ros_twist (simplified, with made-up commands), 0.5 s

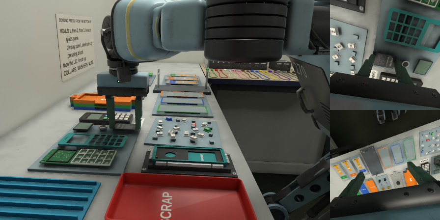R 409 -139 321, 0 0 -100, 0 100 0, 110. L 577 219 27, -1 0 -100, 100 9 -1, 51. Base. Camera 399 785 250, 14 -94 -31, -99 -15 2

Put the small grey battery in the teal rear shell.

right_twist: {linear: {x: 0.000, y: 0.000, z: 0.000}, angular: {x: 0.00, y: 0.00, z: 0.00}}
right_gripper: {position: 0.110}
left_twist: {linear: {x: -0.022, y: 0.014, z: 0.039}, angular: {x: 0.00, y: 0.00, z: 0.00}}
left_gripper: {position: 0.046}
cmd_vel: {linear: {x: 0.000, y: 0.000}, angular: {z: 0.000}}
